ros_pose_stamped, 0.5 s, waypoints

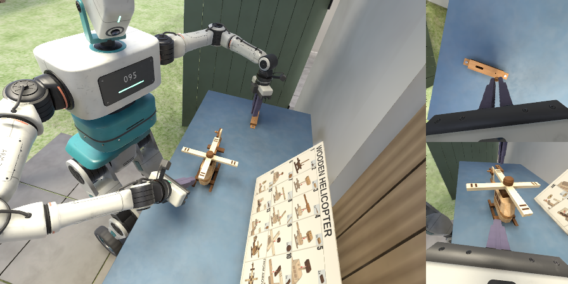R 397 6 38, 3 81 -58, 100 -3 0, 0. L 396 503 68, 1 0 -100, 75 -66 1, 10. Base. Camera 691 -408 733, -35 63 -69, 82 57 11
right_pose: {position: {x: 0.3974, y: 0.0057, z: 0.0379}, orientation: {x: -0.640, y: -0.619, z: -0.328, w: 0.316}}
right_gripper: {position: 0.0000}
left_pose: {position: {x: 0.3957, y: 0.5029, z: 0.0680}, orientation: {x: 0.912, y: 0.410, z: 0.005, w: 0.001}}
left_gripper: {position: 0.0104}
base: {forward: 0.0000, left: 0.0000, turn_left: 0.000}

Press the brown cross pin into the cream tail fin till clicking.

right_pose: {position: {x: 0.3974, y: 0.0056, z: 0.0378}, orientation: {x: -0.640, y: -0.619, z: -0.328, w: 0.316}}
right_gripper: {position: 0.0003}
left_pose: {position: {x: 0.3758, y: 0.4160, z: 0.1322}, orientation: {x: 0.950, y: 0.311, z: 0.004, w: 0.000}}
left_gripper: {position: 0.0004}
